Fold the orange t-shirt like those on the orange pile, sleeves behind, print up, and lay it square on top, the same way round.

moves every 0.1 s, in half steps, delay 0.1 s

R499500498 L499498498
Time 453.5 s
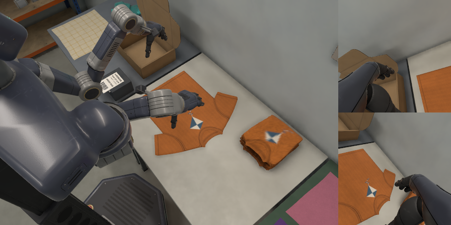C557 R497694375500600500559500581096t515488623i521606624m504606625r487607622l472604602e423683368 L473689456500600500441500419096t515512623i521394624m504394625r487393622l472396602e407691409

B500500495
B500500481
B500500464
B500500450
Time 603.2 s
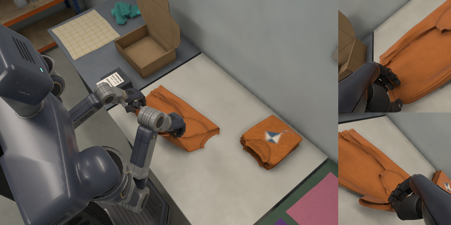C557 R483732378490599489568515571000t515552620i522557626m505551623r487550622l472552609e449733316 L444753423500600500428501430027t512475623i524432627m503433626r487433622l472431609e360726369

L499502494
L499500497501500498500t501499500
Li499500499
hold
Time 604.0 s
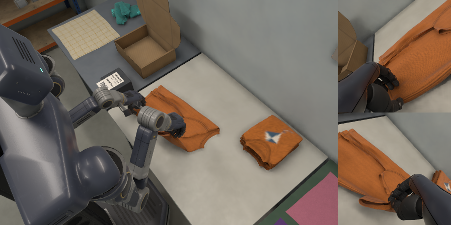C557 R483732378490599489568515571000t515552620i522557626m505551623r487550622l472552609e449733316 L444755422502600502428503431025t514473624i521433625m504433625r487433622l472431609e358725367

L498510499
L498510499
L498510499t501499500i500501500r500505500l500505500
L498508499t501494499i500503499m500501500
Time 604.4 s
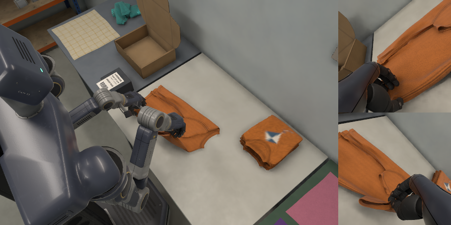C557 R483732378490599489568515571000t515552620i522557626m505551623r487550622l472552609e449733316 L445757423503600503428504431025t515473624i521433625m504433625r487433622l472432610e357724367

Lt501490498i499505499m500502500
hold
L498506499t501494499i500504500m500502500r500502500
Lt501490497i500506498m500504499l501502500
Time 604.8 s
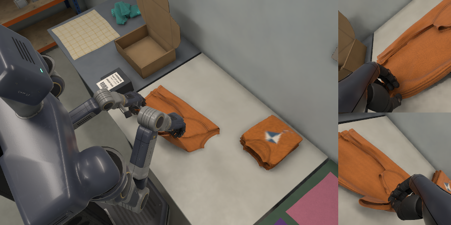C557 R483732378490599489568515571000t515552620i522557626m505551623r487550622l472552609e449733316 L445757423503600503428504431012t516464622i521438624m504435624r487438622l472436609e357724367

L496504495t501493498i500505499r500502500
Li500504499r500502500l500502500
Lt500495498i500504499m500502500r500502500l500502500
Lt500494498i500505499m500503500r500502500
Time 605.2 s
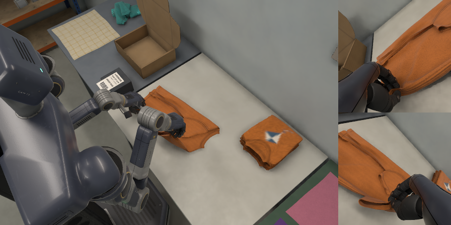C557 R483732378490599489568515571000t515552620i522557626m505551623r487550622l472552609e449733316 L444757422503600503428504431002t516457620i521442623m504439623r487441622l472439610e357724367

L497504498t502485494i499510497m500505499
L496504495t502483492i499512496m500505498r500501500l500501500
Lt503476488i499516494m500507498r500502500l500502500
Lt503478489r500502500l500503500
L497504498t504476488m500507498r500502500
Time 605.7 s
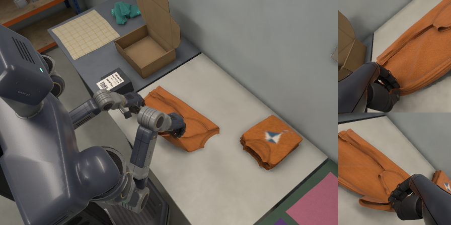C557 R483732378490599489568515571000t515552620i522557626m505551623r487550622l472552609e449733316 L444757422503600503428504431000t516456621i520442624m504442623r487443622l472441610e357724366

Lt504474486i500519493m501508497r500503500l500503500
Lt504476487
L497506498t505470481i499523490m501510496r500502500l500502500
Lt504468480i497524489m500510496r500502500l500502500
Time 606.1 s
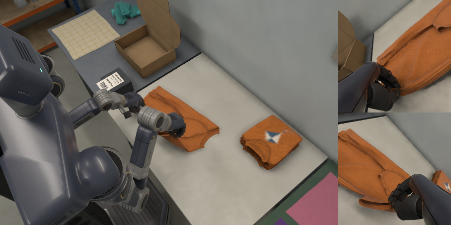C557 R483732378490599489568515571000t515552620i522557626m505551623r487550622l472552609e449733316 L444757422503600503428504431000t517455621i523442625m505444623r487446622l472444610e356724366

L496506495t504467479i497525489
hold
Lt504467479i497526488m501509496r500501500l500501500
Li497527488m501510496r500502500l500502500
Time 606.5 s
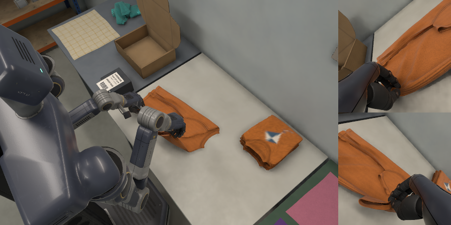C557 R483732378490599489568515571000t515552620i522557626m505551623r487550622l472552609e449733316 L444757422503600503428505431000t517454621i522442626m504447624r487449622l472447610e356724366

Lt505466478
Li497527487
Lt505465477i497528487m501510495r500502500l500501500
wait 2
R502498501499500502500 L498504499m502510495l501501500
R504498505 L498502499498500503500
R506498506497500501500 L500498500498500503500
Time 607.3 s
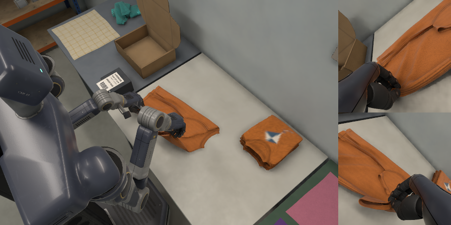C557 R483732378489599489568516571000t515552620i522557626m505551623r487550622l472552609e449733317 L444756422503600503428504431000t517454621i522442626m504447624r487451622l472448610e357724366

R506498506497500501500 L500494500498500503500
R507498507499500502500 L500492500498500503500
R508498506498500503500 L500490500
R507496507 L502488501498500503500
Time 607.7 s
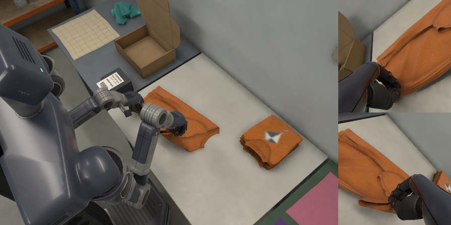C557 R485732380488598487568518571000t515552620i522557626m505551623r487550622l472552609e450732320 L444755422501600501428501431000t517454621i522442626m505447624r487451622l473449610e359725368

R507496507498502503500 L503490502495500504500
R507498507495502504500 L505492503495500504500
R509496508495500504500 L504492505494500506500
R511496509496500502500 L504492505493500507500
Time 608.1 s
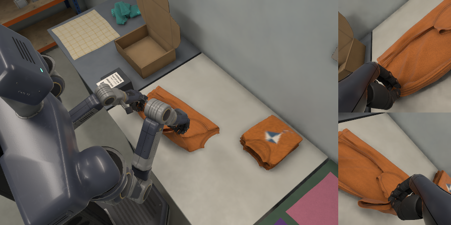C557 R487731382485598484568522570000t515552620i523556626m505551623r487550622l472552609e452731325 L445753423498600498428497431000t517454621i522442626m505447624r487451622l473449610e363728372

R512498510495500504500 L506492506493500507500
R513500513494500506500 L507492504492500509500
R514500514494500506500 L508494506492500509500
R518502517493502507500 L507496507491500511500
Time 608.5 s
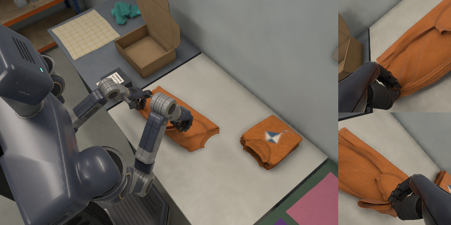C557 R490731385481596480567527569000t515552620i523556626m505551623r487550622l472552609e455729331 L446752424491599492428488431000t517454621i522442626m505447624r487451622l473449610e371731378

R520502518493502507500e510484535 L507496507490500512500
R520504520493502507500 L507496507490500512500
R522506522492502509500 L507496507488500511500
R523510520492500509500 L507496507488500511500
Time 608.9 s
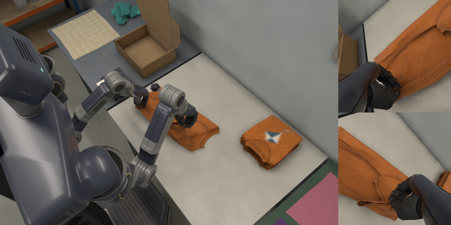C557 R494732389475593475566536566000t515552620i523556626m505551623r487550622l472552609e458725338 L448751426483597484430476433000t517454621i522442626m505447624r487451622l473449610e380733386

R522514522490500508500 L509498508488500514500
R522516522490500508500 L507502507487500513500
R523518520492500509500t506528480 L507502507487500513500
R521522519492500509500 L507502504488500514500
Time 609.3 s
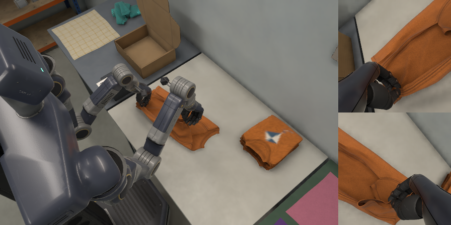C557 R499735394468589468563545563000t515553619i523557626m505551623r487550622l472552609e462721344 L449751427473593474433463436000t517454621i522442626m505447624r487451622l473449610e388734394

R520524518492502509500 L507504504488500514500
R516524515493502507500 L507506504488500511500
R514524514494502506500 L507504504489500509500
R512524510494502506500 L504504505492500509500
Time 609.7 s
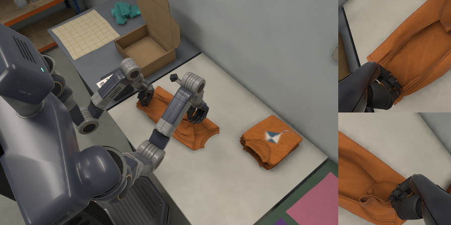C557 R503741398462584462560554559000t515553619i523557626m505551623r487550622l472552609e465717348 L451752428465587466437451440000t517454621i522442626m505447624r487451622l473449610e394733399

R511524509494502506500 L502504504492500509500
R509524508495502504500 L503504502492500509500
R507524504497500505500 L503504502493500507500
R505520503497500505500 L502504501494500506500
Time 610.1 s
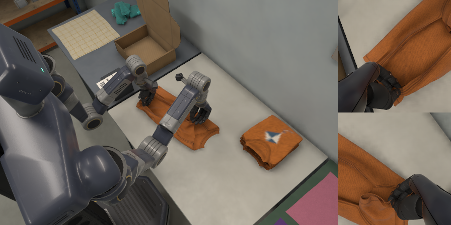C557 R506746400458581459558559556000t515553619i523557626m505551623r487550622l472552609e467715350 L451753429459582460441443443000t517454621i522442626m505447624r487451622l473449610e397732403

R505518503498500503500 L502504501495500504500
R503518502496500502500 L502504501497500505500
R502518501496500502500 L503504499497500505500e505496515
R502516501498500503500 L503504499495500504500e498494525
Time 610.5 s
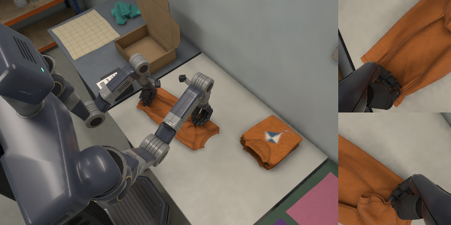C557 R506751401455578456556563554000t515553619i523557626m505551623r487550622l472552609e469714351 L452754430455579457443438445000t517454621i522442626m505447624r487451622l473449610e399731405

R502514501 Le492494531
R500508500499500502500 L498502499499500502500
hold
hold
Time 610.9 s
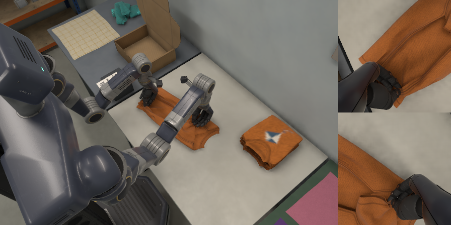C557 R507753401454576455555564553000t515553619i523557626m505551623r487550622l472552609e469713351 L452755430454577456444436447000t517454621i522442626m505447624r487451622l473449610e398730409

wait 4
R498498496
hold
hold
hold
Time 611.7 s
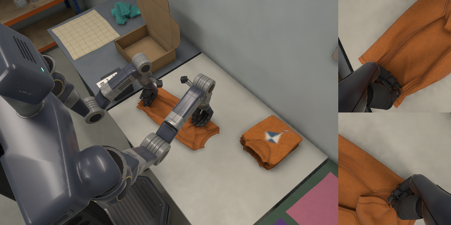C557 R507753401454577455555564553000t515553619i523557626m505551623r487550622l472552609e469714351 L452755430454577456444436447000t517454621i522442626m505447624r487451622l473449610e398730409

R498496499t505524483i497476488m500492496 L499496497t504468480i498526487m500509495r500499500l500499500e493496517
R498494499t503509495i498486494m500498499r500504500l500504500 L499494497t501484492i498516493m500503498r500495500l499495500e489492528
R498494499t501489503i499498498m500506501r500509500l501506500 L498494499t499504501i499503498m500496501r500492500l499492500e490492527
R499494497t500482505i499502499m500507502r500509500l500507500 L498494499t499511503i500499499m500494501r500491500l500494500e493494522
